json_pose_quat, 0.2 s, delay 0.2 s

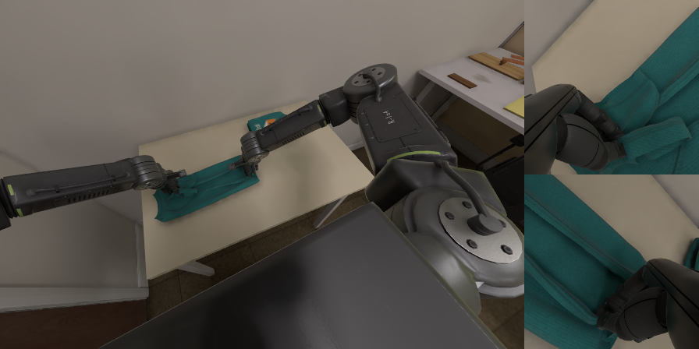R 472 -149 26, -27 1 -96, 96 -3 -27, 0, tips 13 36 104, 18 43 106, 5 44 106, -10 38 102, -23 40 92. L 512 110 39, -24 1 -97, -97 3 24, 0, tips 12 -33 104, 19 -43 106, 3 -42 105, -11 -39 103, -24 -40 92. Base. Camera 117 -31 599, 48 -24 -84, -44 -90 0
{"right": {"position": [0.472, -0.149, 0.026], "rotation": [0.100, -0.712, -0.689, 0.094], "gripper": 0.000, "thumb": [0.013, 0.036, 0.104], "index": [0.018, 0.043, 0.106], "middle": [0.005, 0.044, 0.106], "ring": [-0.010, 0.038, 0.102], "little": [-0.023, 0.040, 0.092]}, "left": {"position": [0.512, 0.110, 0.039], "rotation": [0.083, 0.690, -0.714, -0.086], "gripper": 0.000, "thumb": [0.012, -0.033, 0.104], "index": [0.019, -0.043, 0.106], "middle": [0.003, -0.042, 0.105], "ring": [-0.011, -0.039, 0.103], "little": [-0.024, -0.040, 0.092]}, "base": [0.000, 0.000, 0.000]}

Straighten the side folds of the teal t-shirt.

{"right": {"position": [0.475, -0.149, 0.027], "rotation": [0.092, -0.713, -0.689, 0.092], "thumb": [0.014, 0.041, 0.100], "index": [0.017, 0.043, 0.105], "middle": [0.003, 0.048, 0.105], "ring": [-0.011, 0.050, 0.103], "little": [-0.025, 0.051, 0.093]}, "left": {"position": [0.514, 0.109, 0.040], "thumb": [0.014, -0.040, 0.100], "index": [0.018, -0.044, 0.104], "middle": [0.003, -0.048, 0.104], "ring": [-0.011, -0.048, 0.103], "little": [-0.026, -0.051, 0.093]}}
